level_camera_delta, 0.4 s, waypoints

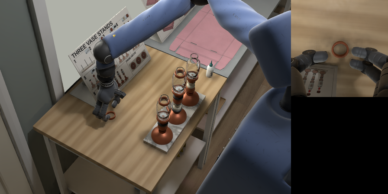R -151 1370 1149, 0 100 -2, -51 -1 -86, 48, tips 0 -36 159, 15 34 160, -15 34 160. Base. Camera 1399, 0 74 67, 100 -1 0

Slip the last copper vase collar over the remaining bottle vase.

R504527497500500500499t500500500i500501500m500500500 B500500500
